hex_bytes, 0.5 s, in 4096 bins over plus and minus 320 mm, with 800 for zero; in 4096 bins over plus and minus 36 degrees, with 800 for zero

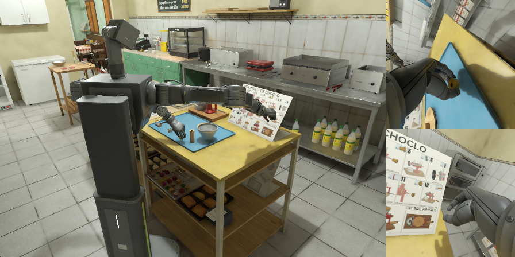R 440 605 1402, 24 89 39, 95 -30 10, 4, tips 12 27 105, 13 52 105, 5 37 62, -8 34 55, -18 33 50. L -99 727 1450, 25 93 28, -73 0 69, 22, tips 13 -21 105, 20 -55 105, 5 -56 105, -8 -34 49, -18 -34 44. Base. Camera 765, -1 42 91, 100 3 0

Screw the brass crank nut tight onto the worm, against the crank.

800800800800800800F1F8008008008008008008008008008008008008008008007C17FE764800800800E8E8027E27F67FF8077FE8008078017FA7F57F47FD7F97F9800800800
